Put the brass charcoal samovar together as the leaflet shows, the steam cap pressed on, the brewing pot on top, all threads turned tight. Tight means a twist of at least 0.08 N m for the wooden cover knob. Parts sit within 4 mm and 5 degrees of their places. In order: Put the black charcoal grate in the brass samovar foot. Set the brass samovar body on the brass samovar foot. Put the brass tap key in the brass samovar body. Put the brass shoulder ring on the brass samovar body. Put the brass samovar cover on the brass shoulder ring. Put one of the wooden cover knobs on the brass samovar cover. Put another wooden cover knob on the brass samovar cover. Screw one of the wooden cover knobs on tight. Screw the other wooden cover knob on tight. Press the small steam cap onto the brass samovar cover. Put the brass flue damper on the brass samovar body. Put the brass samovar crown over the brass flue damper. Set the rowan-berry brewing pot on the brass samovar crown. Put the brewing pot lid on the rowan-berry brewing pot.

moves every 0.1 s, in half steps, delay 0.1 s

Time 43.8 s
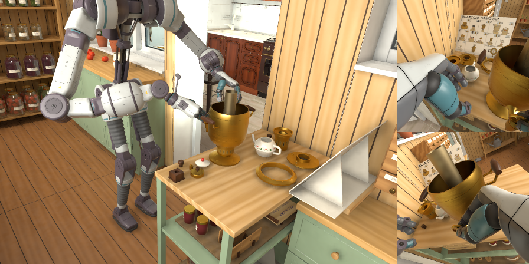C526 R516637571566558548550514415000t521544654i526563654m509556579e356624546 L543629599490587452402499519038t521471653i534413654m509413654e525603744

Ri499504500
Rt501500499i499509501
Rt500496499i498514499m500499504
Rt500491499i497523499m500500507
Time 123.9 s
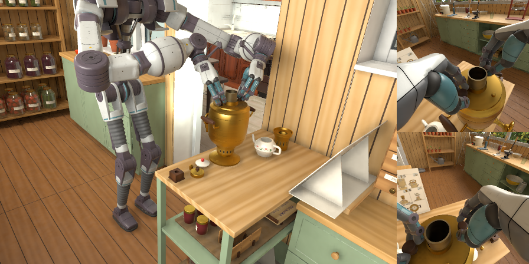C526 R527604539543590499498500400015t521540652i534575654m509576654e411570505 L552604559456590496489499599016t521459653i533423654m508423654e561574698

Rt502513497i499493498m499492497 Lt500484495i499507498m500509497
Rt502515496i498492497m499491496 Lt500482494i499508498
Rt502514496m500492497 Lt500483495i499507498
R502500501500502500500t501506498i499497499m500497499 L500498500500502500500t500493498i500503499m500504499
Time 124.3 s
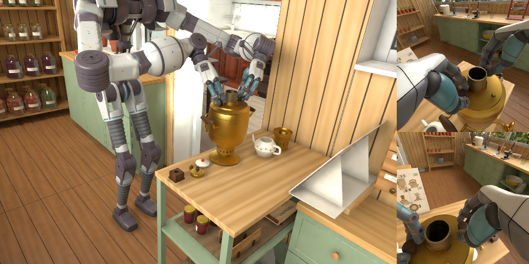C526 R527604539542591499498500400016t521540652i533575654m508576654e411570505 L552604559456590496489499599016t521459653i534423654m508422654e561574698

R502500501500504500500t500499500i501500500m501500500 L498498499500506500500t500500499i500499500m499500500
R502500501500506500500m500501500 L498498499500506500500t500501500m500499500
Rt500499500i500501500 L500500500500504500500i500499500
R500500500500486500500m500501500e483488490 L502500501500486500500t501500500i500498500m501499500
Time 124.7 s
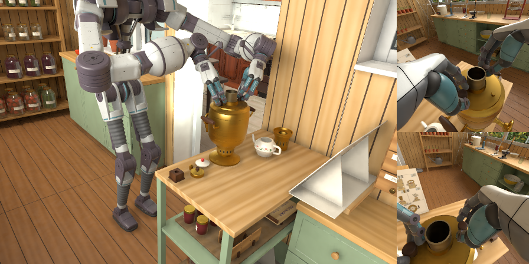C526 R528604539543590498495500400019t521538653i534577655m508578655e412571505 L552604559456590497492499600020t521462653i534422654m508421654e561574697

R499500497500464500500t500498500i499502500m500502500 L500500504502462501500t500501500i500497500m500498500
R497498493500446500500t500497500i499504500m500503500 L494500506500442500500t500502500m500497500e489508549
R497498493500436500500i500503500m500503499 L491500506498432499500i500499500m500498500e480528544
R498498492501430498500 L494500506498426499500t500502500e479534534
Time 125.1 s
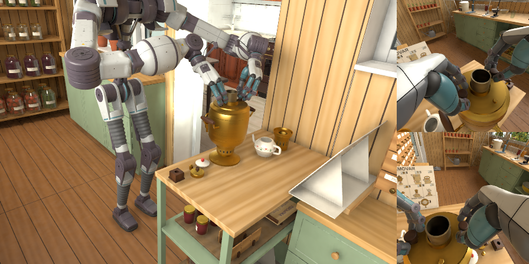C526 R528604539540591512528500404025t521535653i533580655m508581654e400565500 L552603559460590482457499590024t521464653i534419654m508419654e559576705

R500502493503426499500i500502500m500501500 L494502506500422500500t500502500
R504500490503426499500e425460480 L493500503501422498500
R504498490504426498500t501499501e442456483 L493500500499422497500
R504498490504426498500 L493502500499422497500
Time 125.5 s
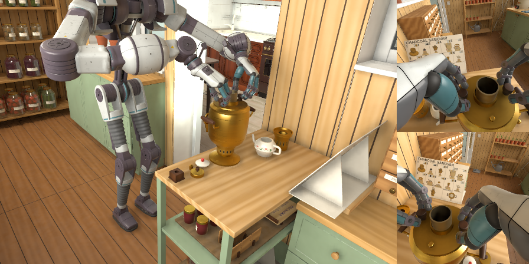C526 R528604539528591531573502431027t521535653i533582655m508582654e386557496 L551603559475590464416499554026t521465653i534420654m508418654e555583705

R504500493504428498500e483444485 L492502502501422498500
R506496494504434498500 L493500500501428498500i500499500m500499500e488532420
R505494491504442498500 L494500499502438497500
R503498495503460499500 L497502498504458498500
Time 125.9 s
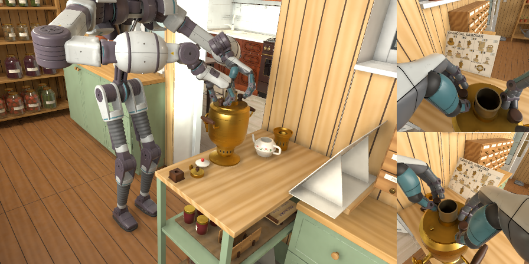C526 R528604539510590542596502472028t522534653i533582655m508582654e386548494 L551603559497590456400499506027t521466653i534419654m508418654e552591691

R502498497501482498500 L497502498503480499500
R502498501 L500500500503494499500
L499500502t501501500i500499501
L499500502
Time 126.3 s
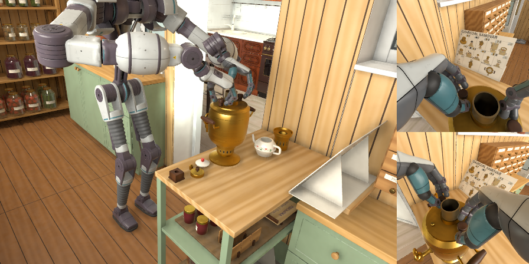C526 R528604538508590543598501480028t522534653i533582655m508582654e386548494 L551603559501590457400500497027t521466653i534418654m508418655e551593687

hold
hold
Re499526506
Re496548510
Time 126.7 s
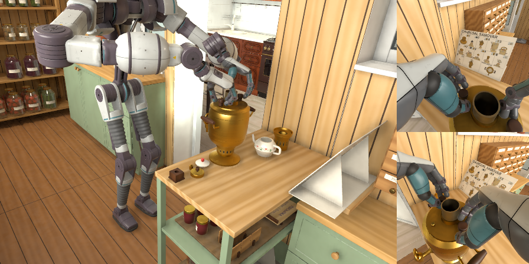C526 R528604538508590543598501480028t522534653i533582655m508582654e386550494 L551603559501590457400500498028t521466653i534418655m508418655e551593687

Re497558512 Le504494500
Re499558513
Re500556516
Re500556519
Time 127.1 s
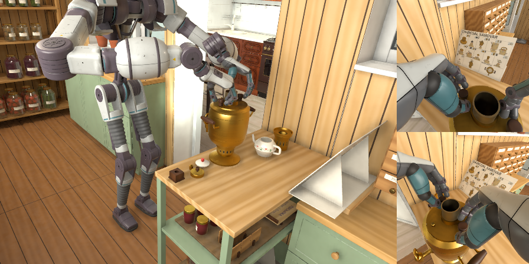C526 R528604538508590543598501480028t522534653i533582655m508582654e386562497 L551604559501590457400500498028t521466653i534418655m508418655e552592687

Re502556520
Re505556522
Re506558525
Re508556526
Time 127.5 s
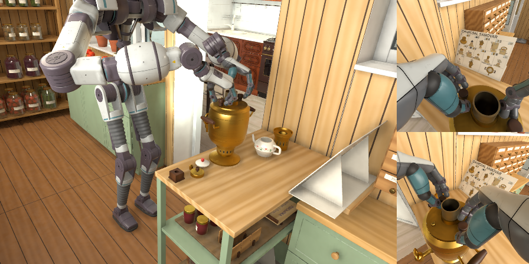C526 R528604538508590543598501480028t522534653i533582655m508582654e386574502 L551604559501590457400500498028t522466653i534418655m508418655e552592687

R500500500e509556527
Re508544521
R500500500
hold
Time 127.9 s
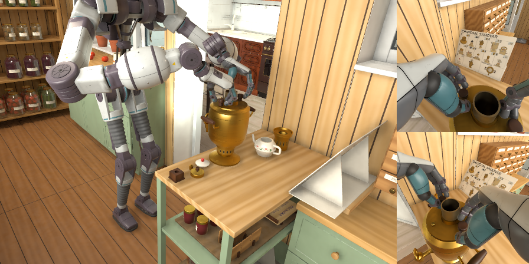C526 R528603538508590543598501480028t522534653i533582655m508582654e388582506 L551604559501590457400500498028t522466653i534418655m508418655e552592687

hold
hold
hold
Re503512507
Re508536521
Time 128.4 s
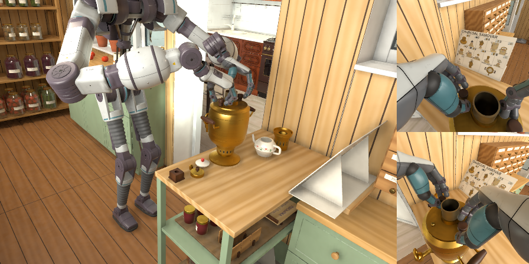C526 R528604538508590543598501480028t522534653i533582655m508582654e388583506 L551603559501590457400500498028t522466653i534418655m508418655e552592687

Re516558535
Re521566543
Re523566547
Re526562549
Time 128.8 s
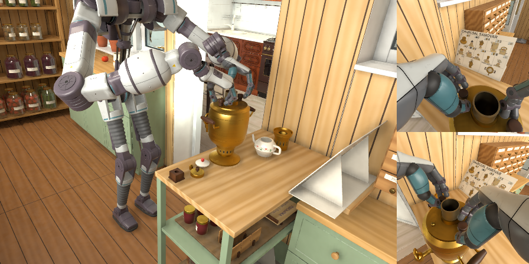C526 R528604538508590544598501480028t522534653i533582655m508582654e392596514 L551604559501590457400500498028t522466653i534418655m508418655e552592687

Re530562554
R500502500e534560556
R500502500499500502500e536556560
Re540552562
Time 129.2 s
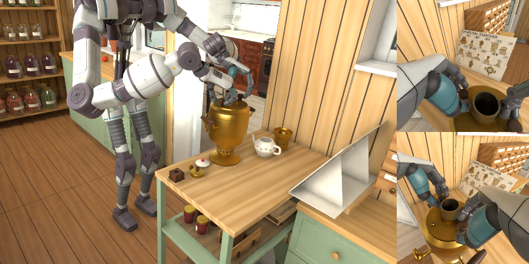C526 R528604538508590544598501480028t522534653i533582655m508582654e398608526 L551604559501590457400500498028t522466653i534418655m508418655e552592687

Re543550564
Re545548565
Re540538557
R500500500
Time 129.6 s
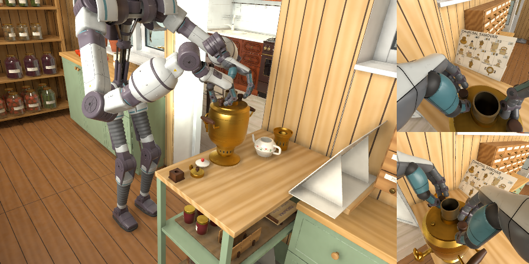C526 R528604538508590544598501480028t522534653i533582655m508582654e406618539 L551604559501590457400500498028t522466653i534418655m508418655e552592687

hold
Lt499500500
hold
hold
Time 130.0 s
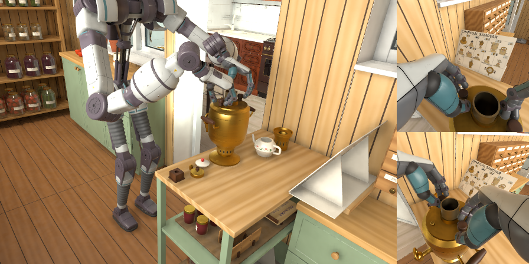C526 R528604538507590543598501480028t522534653i533582655m508582654e407618540 L551603559501590457400500498028t522466653i534418655m508418655e552592687

Le495508497
Le479532492
Le461554488
Le449564483
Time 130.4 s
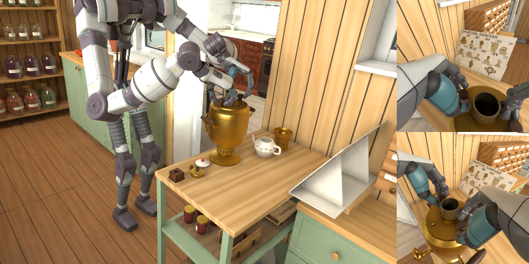C526 R528604538507590543598501481028t522534653i533582655m508582654e407618540 L551604559500590457400499498028t521466653i534418655m508418655e548598686

Le447562479
Le445562478
Le442560476
Le440558472
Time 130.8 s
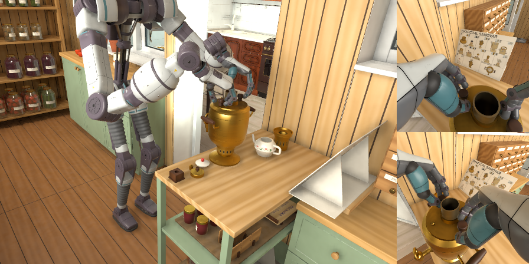C526 R528604538507590543598501481028t522534653i533582655m508582654e407618540 L551603559500590457400499498028t521466653i534418655m508418655e536611681

L500502500e443550475
Le465530484
hold
hold
